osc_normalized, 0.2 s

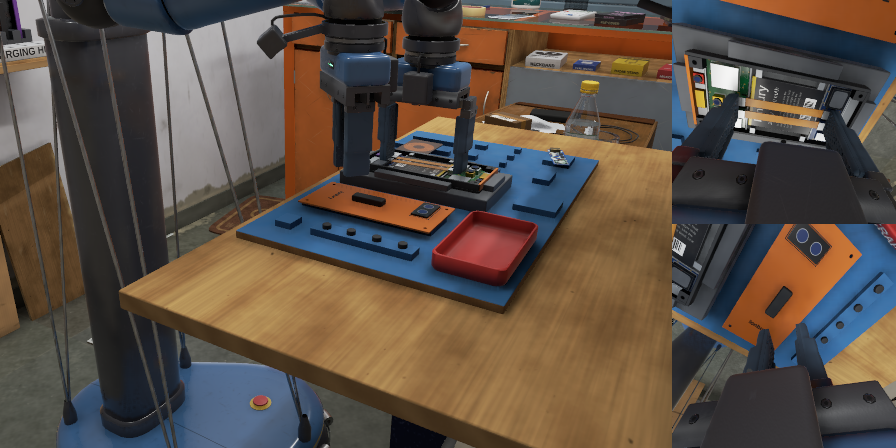R 445 -137 75, 1 0 -100, 74 -67 0, 26. L 474 7 46, 1 0 -100, -100 -2 -1, 92. Base. Camera 771 -738 296, -45 79 -40, 86 50 2

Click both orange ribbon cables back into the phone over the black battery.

[0.000, 0.000, 0.000, 0.000, 0.000, 0.000, 0.45, 0.000, 0.000, 0.000, 0.000, 0.000, 0.000, -0.74, 0.000, 0.000, 0.000]
